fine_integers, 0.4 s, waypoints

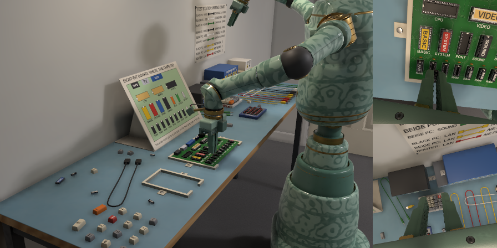R 487 -370 416, 40 -12 -91, -27 -96 1, 22. L 448 417 51, 0 -1 -100, -35 -94 1, 6. Base. Camera 275 1586 574, 21 -92 -34, -97 -22 0
48684,-37009,41591,29730,-3985,6544,2195,44786,41747,5077,30853,-5564,49,632,0,0,0

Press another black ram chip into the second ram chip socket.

48694,-37071,41508,29811,-3927,6326,2142,44891,42182,3877,31106,-4194,99,0,3,-12,0
